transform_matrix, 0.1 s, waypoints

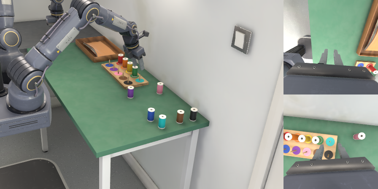R 638 -53 888, 36 8 -93, 21 -98 -1, 47. L 351 349 932, 0 0 -100, 100 0 0, 20. Base. Camera -162 -1472 1617, 44 76 -48, 88 -48 6
right matrix: 0.910 0.209 0.358 0.638 0.192 -0.978 0.082 -0.053 0.367 -0.006 -0.930 0.888; gripper: 0.047
left matrix: 0.001 1.000 0.001 0.351 1.000 -0.001 -0.003 0.349 -0.003 0.001 -1.000 0.932; gripper: 0.020
base: 0.000 0.000 0.000

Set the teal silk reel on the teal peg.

right matrix: 0.928 0.075 0.364 0.622 0.068 -0.997 0.033 -0.124 0.366 -0.006 -0.931 0.888; gripper: 0.050
left matrix: 0.001 1.000 0.012 0.351 1.000 -0.001 0.001 0.349 0.001 0.012 -1.000 0.932
